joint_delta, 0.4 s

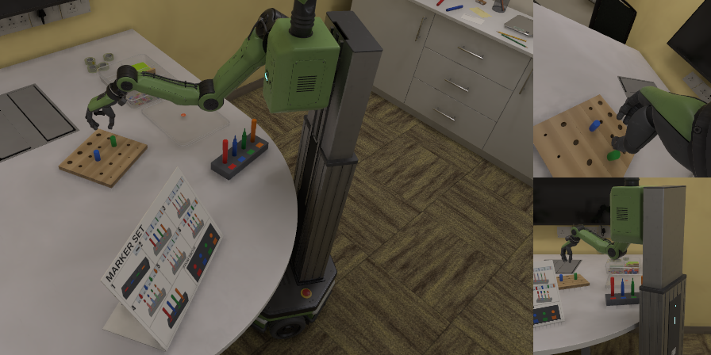R joints 32 8 81 -77 12, 649 -239 153, 0 0 -100, 97 -24 0, 32, tips 15 23 124, 24 70 125, 6 70 125, -10 40 66. Torso joints 742. Base. Camera 488 1159 1247, -23 -68 -70, -97 24 8

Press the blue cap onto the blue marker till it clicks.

R553471301648451501t500500500i500500500m500500500r500500500 B500500500
